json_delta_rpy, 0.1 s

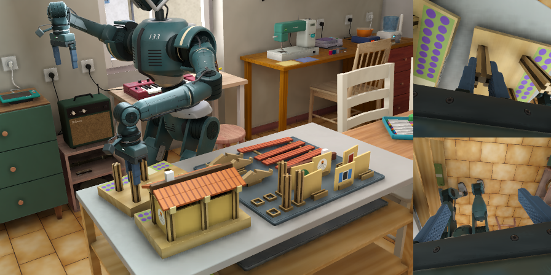R 350 -225 356, 0 0 -100, 0 -100 0, 110. L 551 393 111, 0 0 -100, -11 -99 0, 19. Base. Camera 1275 1344 718, -69 -62 -38, -65 76 -4

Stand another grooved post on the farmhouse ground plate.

{"left": {"position": {"x": 0.0, "y": 0.0, "z": -3.2}, "grip": 0.00}}
